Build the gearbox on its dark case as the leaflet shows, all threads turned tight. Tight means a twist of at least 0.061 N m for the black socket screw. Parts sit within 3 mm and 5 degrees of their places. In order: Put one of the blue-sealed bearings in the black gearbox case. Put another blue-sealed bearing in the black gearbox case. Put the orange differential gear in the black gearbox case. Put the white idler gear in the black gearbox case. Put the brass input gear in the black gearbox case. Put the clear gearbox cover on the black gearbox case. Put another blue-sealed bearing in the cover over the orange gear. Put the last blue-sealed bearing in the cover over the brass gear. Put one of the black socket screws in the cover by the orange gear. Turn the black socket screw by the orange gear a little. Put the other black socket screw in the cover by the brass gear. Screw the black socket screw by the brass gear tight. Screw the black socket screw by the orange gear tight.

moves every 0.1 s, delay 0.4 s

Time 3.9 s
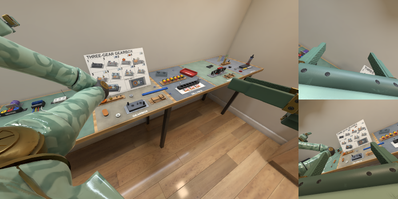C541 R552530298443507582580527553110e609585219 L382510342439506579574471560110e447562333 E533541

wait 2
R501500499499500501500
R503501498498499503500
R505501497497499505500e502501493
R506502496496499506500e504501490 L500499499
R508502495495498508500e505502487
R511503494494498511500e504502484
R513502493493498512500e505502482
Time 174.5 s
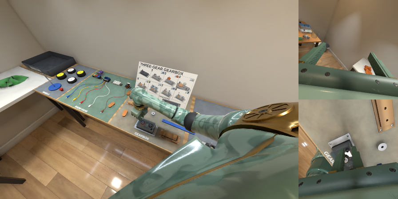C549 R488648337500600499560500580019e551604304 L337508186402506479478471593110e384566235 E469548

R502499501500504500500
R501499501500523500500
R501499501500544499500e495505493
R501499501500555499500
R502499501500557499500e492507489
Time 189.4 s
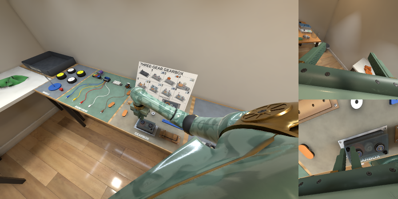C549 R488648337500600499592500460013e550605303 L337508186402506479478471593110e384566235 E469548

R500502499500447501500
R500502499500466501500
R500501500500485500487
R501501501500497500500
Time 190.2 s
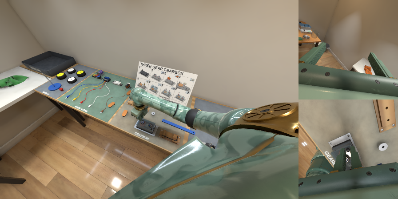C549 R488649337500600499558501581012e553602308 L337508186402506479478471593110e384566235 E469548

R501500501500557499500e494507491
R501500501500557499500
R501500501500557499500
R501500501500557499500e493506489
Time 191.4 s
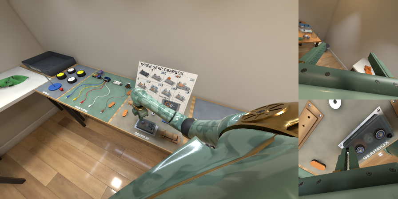C549 R488649337500600499548500412006e547608298 L337508186402507479478471593110e384566235 E469548

R502500501500557499500
R502500500500557499500
R502500500499557499500
R501500500499557499500
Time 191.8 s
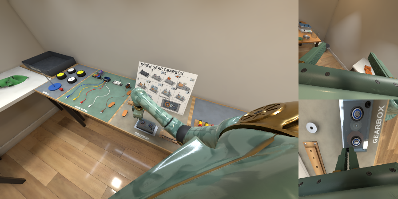C549 R488649337499600499467499406006e541611290 L337508186402507479478471593110e384566235 E469548

R501500500499553499500e484498488
R501500500500534499500
hold
R501500500500502500500
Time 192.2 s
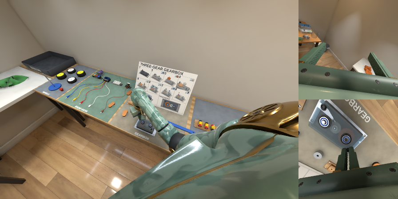C549 R488649337499600500408499461006e531612282 L337508186402507479478471593110e384566235 E469548

hold
hold
R501500500500500500500
R501500500500501500510
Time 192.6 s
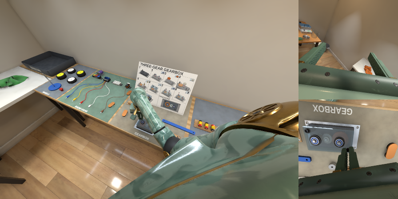C549 R488649337500600500401500511006e526611278 L337508186402507479478471593110e384566235 E469548

R501498500500500500507
R500497500500494500500e503500503
R499496500500475500500
R500497500500455501500
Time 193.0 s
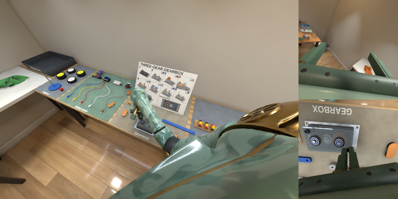C549 R488649337500600499401500513006e526611278 L337508186402507479478471593110e384566235 E469548

R500498500500445501500e523502519
R500499500501443501500
R501500500500443500500
R500499499500443500500
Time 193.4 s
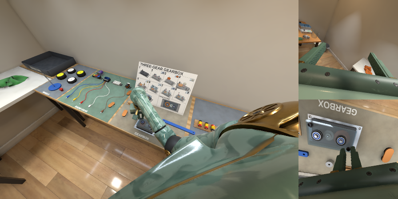C549 R488648337500600499401500489013e528612280 L337508186402506479478471593110e384566235 E469548

R500500499500443501500
R500500500500444501500
R501499500500444501500
R501499499500444501500
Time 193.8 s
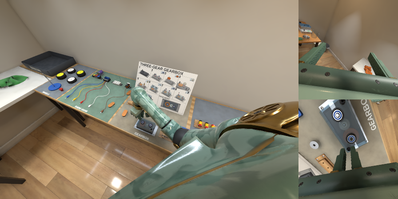C549 R488647337501600500442500419013e537611288 L337508186402506479478471593110e384566235 E469548

R500500499500443501500
R500500500500443501500
R500500500500443501500e506494510
R500499500500444501500
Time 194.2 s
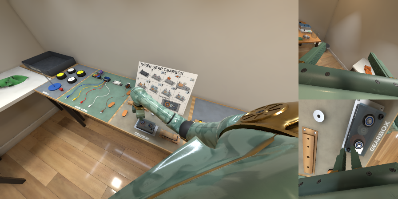C549 R488647337500600500521500402013e545609296 L337508186402506479478471593110e384566235 E469548

R500500500501443500500
R500500500501443501500e505495508
R501501499500443501500
R500501499500443501500
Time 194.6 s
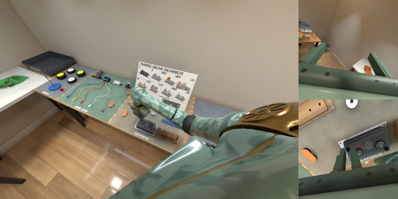C549 R488648337500600499587500451013e550606302 L337508186402506479478471593110e384566235 E469548

R500501500500443501500e504495506
R500501500500447501500
R500502500500465500500
R501502500500486500487
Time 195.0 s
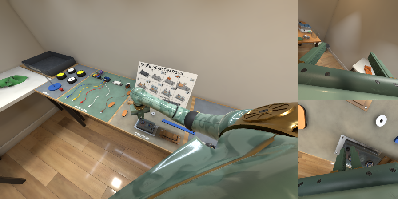C549 R488648337500600499595500531013e552604305 L337508186402506479478471593110e384566235 E469548

hold
R501500500500505500500
R501500500500525500500
R501500500500546500500e497506492
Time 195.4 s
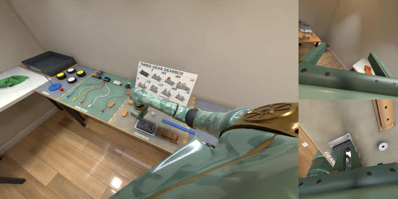C549 R488649337500600499559500581011e553602308 L337508186402506479478471593110e384566235 E469548

R501500500500556499500
R501500500500556499500
R501500500500556499500e494506491
R501500500500557499500
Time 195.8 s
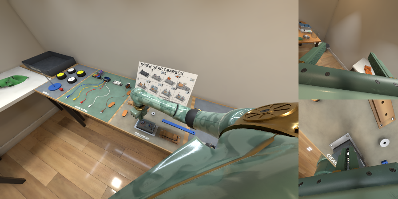C549 R488649337500600499576501565006e553602307 L337508186402507479478471593110e384566235 E469548

R501500500499558499500
R501500501499557499500e492507489
R501500501500557499500
R501500501500557499500
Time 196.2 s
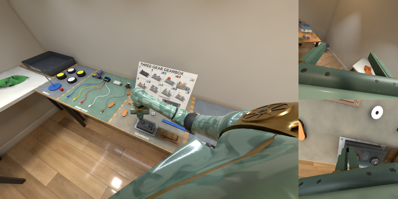C549 R488649337500600500599500488006e551605304 L337508186402507479478471593110e384566235 E469548

R501500501500557499500e488507485
R501500501500557499500
R501500501500557499500
R501500501500557499500
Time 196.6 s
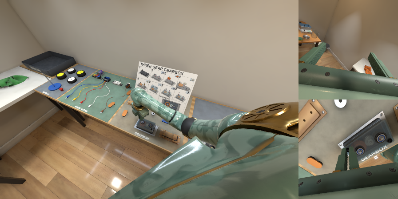C549 R488649337500600499557500418006e548607299 L337508186402507479478471593110e384566235 E469548

R501500501500557499500
R501500501500557500500
R501500501500557500500
R501500501499556500500
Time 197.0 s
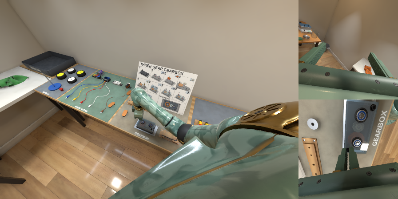C549 R488649337500600500477500403006e543610293 L337508186402507479478471593110e384566235 E469548

R501500501499557499500
R501500501499553499500e483498487
R501500500500534500500
R501500500500512500500
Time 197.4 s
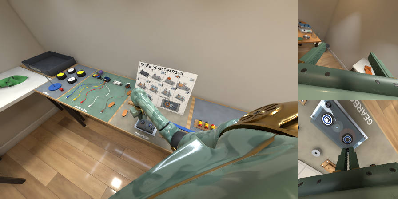C549 R488649337500600500412500452006e534612285 L337508186402507479478471593110e384566235 E469548

hold
hold
R501500501500500500500
R501499501500501500510
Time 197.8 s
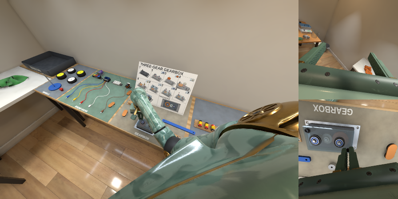C549 R488649337500600499401500512006e527612279 L337508186402507479478471593110e384566235 E469548

R501498501501500500507
R500496500501494500500
R499496499500474500500e510501509
R499496499500454500500e519502516
R501499500500445501500e523501519
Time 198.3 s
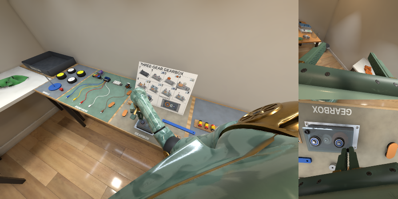C549 R488649337500600499401500513013e526611278 L337508186402507479478471593110e384566235 E469548

R501500500500443501500
R500500500500444501500
R500499500500443500500
R500499499500443501500
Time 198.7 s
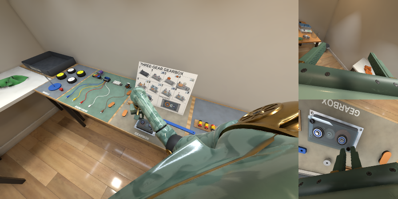C549 R488647337500600500402500478013e530612282 L337508186402507479478471593110e384566235 E469548

R500500499500444501500
R500500500500444501500
R501500500500443501500
R500499500500443501500
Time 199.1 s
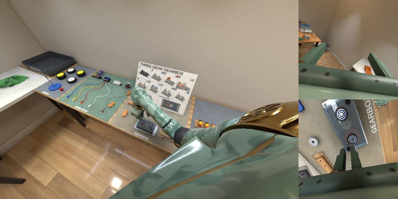C549 R488648337500600500451500413013e539611290 L337508186402506479478471593110e384566235 E469548

R500499499500443501500
R500499500501443501500e507495510
R500500500501443501500
R500500500500444500500
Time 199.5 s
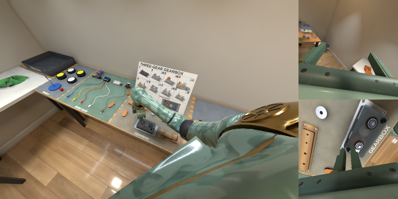C549 R488648337500600499532499405013e547608298 L337508186402506479478471593110e384566235 E469548

R500500500500443501500
R501501499500443501500e505496506
R501501499500443501500
R500501500500443501500
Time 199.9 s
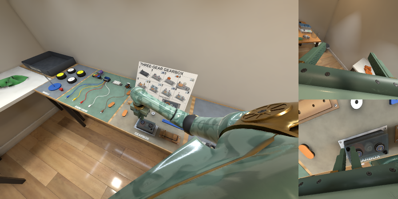C549 R488647337500600500592500460013e550605303 L337508186402506479478471593110e384566235 E469548

R500501500501447501500
R500502500500465501500e502499501
R500502500500485500487
R500501499500498500500
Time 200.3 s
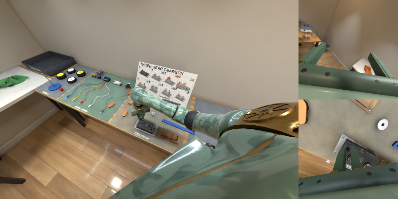C549 R488648337500600499591500541013e552603306 L337508186402506479478471593110e384566235 E469548

R501500500500506500500
R501500500500524500500
R501500500500544500500
R501500500500553499500e495505492
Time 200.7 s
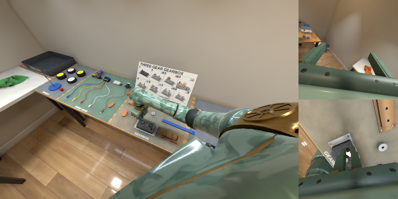C549 R488649337500600499558501582007e553602308 L337508186402506479478471593110e384566235 E469548

R501500500500555499500
R501500500500555499500
R501500501499555499500e494507491
R501500501499555499500
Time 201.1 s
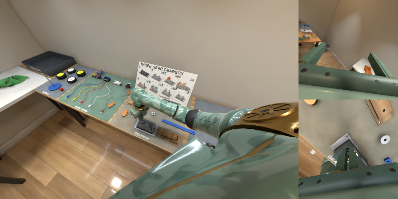C549 R488649337499600500582501558006e553603307 L337508186402506479478471593110e384566235 E469548

R501500501500555499500
R501500501500555499500e492506487
R501500501500555499500
R501500501500555499500
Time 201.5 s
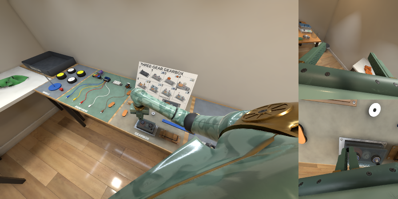C549 R488649337500600499598500481006e551605303 L337508186402507479478471593110e384566235 E469548

R501500501500555499500e488507485
R502500501500555499500
R502500501500555499500
R501500501500555499500
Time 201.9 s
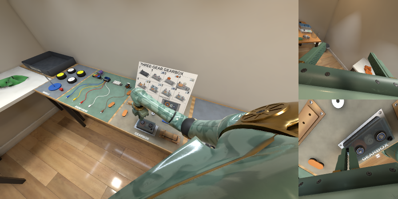C549 R488649337499600499553500415006e547608298 L337508186402507479478471593110e384566235 E469548

R501500501499552499500
R502500500499533500500
R502500500500512500500
hold
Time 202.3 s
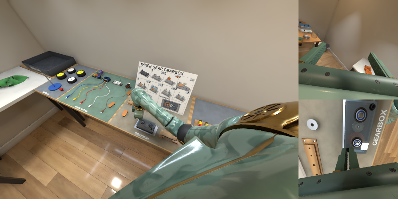C549 R488649337500600500476500403006e542611292 L337508186402507479478471593110e384566235 E469548

hold
R501500501500517499500
R501500501500531499500
R501500500500525499500
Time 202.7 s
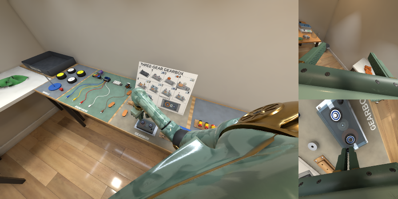C549 R488649337499600499432499426006e537612286 L337508186402507479478471593110e384566235 E469548

hold
hold
hold
R501500501500517500500
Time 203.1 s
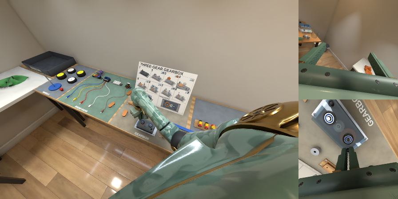C549 R488649337500600500417499444006e534612284 L337508186402507479478471593110e384566235 E469548

R501500501500532500500
R501500500500525500500
hold
hold
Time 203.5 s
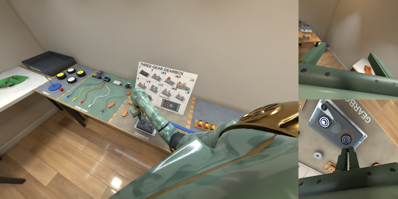C549 R488649337500600499413500451006e533612283 L337508186402507479478471593110e384566235 E469548

hold
R501500500500500500510
R501500500500500500505
hold
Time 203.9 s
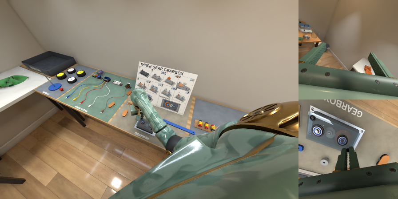C549 R488649337500600500402500480007e529612280 L337508186402507479478471593110e384566235 E469548

R500499500
R500497500
R500491500
R500485500
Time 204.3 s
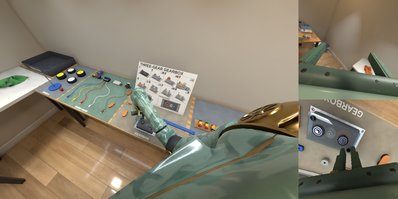C549 R488649337500600500402500481012e529612280 L337508186402506479478471593110e384566235 E469548

R499488500e501499506
Re519501518
R501499500e529501525
Re531498529
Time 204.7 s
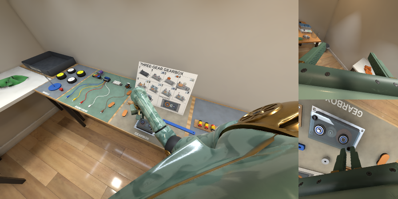C549 R488647337500600500402499480012e528612279 L337508186402506479478471593110e384566235 E469548

Re532494532
R500500499e532489534
R500500499499499500500e530485535
Re527482536
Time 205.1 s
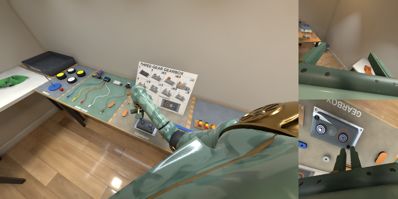C549 R488644337500600500402500480012e533611285 L337508186402506479478471593110e384566235 E469548

Re525479535
Re521475533
R501495499499499501508e518474530
R503485497499496501500e514477524
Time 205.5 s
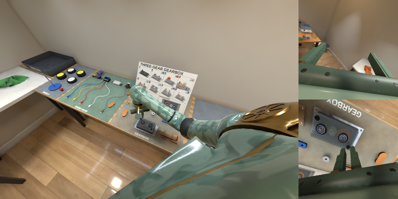C549 R488645337501600500402501480012e546607299 L337508186402506479478471593110e384566235 E469548

R505477495500492500517
R506477493500487500500
R507481492500483500517
R507484491499482500500
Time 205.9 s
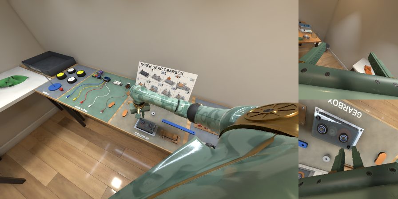C549 R488643337500600500402500478020e555598312 L337508186402506479478471593110e384566235 E469548

R508486491499482500516
R508486491500482500500
R508485491500482500517
R507486491500483500500
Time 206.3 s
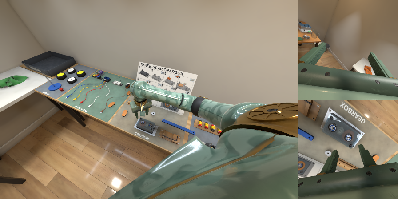C549 R490634334500600500409500459053e559592318 L337508186402506479478471593110e384566235 E469548

R507487491499483500516e506496503
R507486491499483500500e506496502
R507487492500484500508
R506489494500487500500
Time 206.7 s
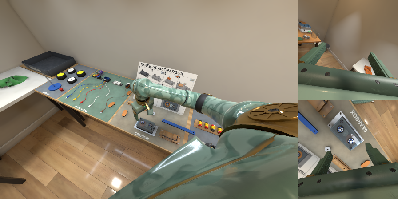C549 R494628330500600500422500437086e563589320 L337508186402506479478471593110e384566235 E469548

R504493496500491500500
R502497498
hold
hold
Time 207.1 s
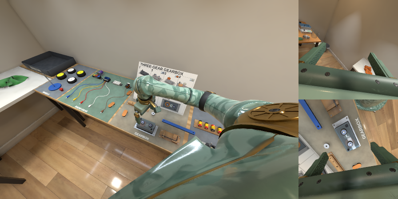C549 R496623327500600500440500420110e566587321 L337508186402506479478471593110e384566235 E469548

hold
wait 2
R500500500500499500500
hold
hold
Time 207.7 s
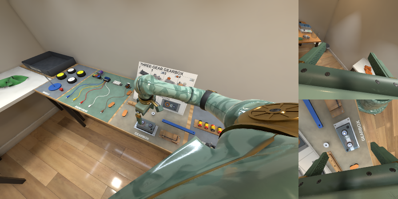C549 R497622326500600500444500417110e567586322 L337508186402506479478471593110e384566235 E469548

hold
hold
hold
hold
hold
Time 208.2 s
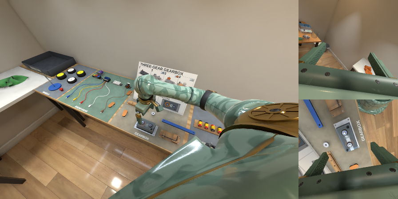C549 R497622326500600500445500416110e567586321 L337508186402506479478471593110e384566235 E469548

hold
hold
hold
hold
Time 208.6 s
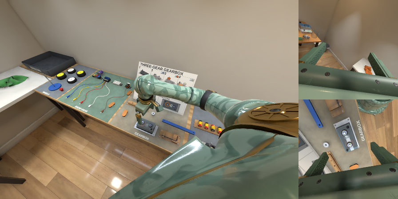C549 R497622326500600500445500416110e567586321 L337508186402506479478471593110e384566235 E469548

hold
